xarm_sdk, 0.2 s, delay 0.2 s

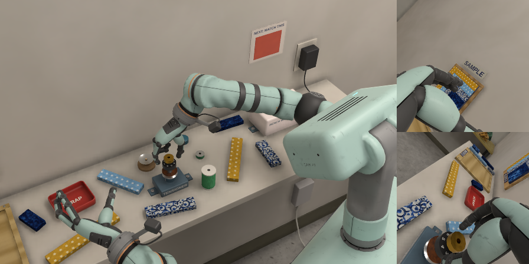R 559 -67 105, 0 0 -100, 43 90 0, 27, tips 11 12 104, 13 66 106, 5 36 62. L 498 210 260, 83 -55 10, -53 -83 -18, 81, tips 13 10 103, 18 -89 104, 3 -89 105. Camera -55 514 974, 49 -55 -68, -75 -66 0
right.set_servo_cartesian([559.2, -66.6, 105.1, 179.9, 0.0, 154.4])
right.set_gripper_position(286)
right.move_thumb(11.5, 11.6, 104.5)
right.move_index(12.6, 66.4, 105.7)
right.move_middle(5.5, 36.2, 62.2)
left.set_servo_cartesian([498.4, 209.7, 259.8, -61.4, -77.9, -151.7])
left.set_gripper_position(850)
left.move_thumb(12.7, 10.2, 103.3)
left.move_index(17.8, -89.0, 104.3)
left.move_middle(3.4, -89.4, 105.3)

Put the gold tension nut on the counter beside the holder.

right.set_servo_cartesian([559.3, -66.4, 105.0, 179.9, 0.0, 154.4])
right.set_gripper_position(198)
right.move_thumb(13.1, 17.2, 104.9)
right.move_index(12.6, 60.1, 105.7)
right.move_middle(5.5, 36.5, 61.8)
left.set_servo_cartesian([498.7, 209.7, 259.6, -61.3, -77.9, -151.8])
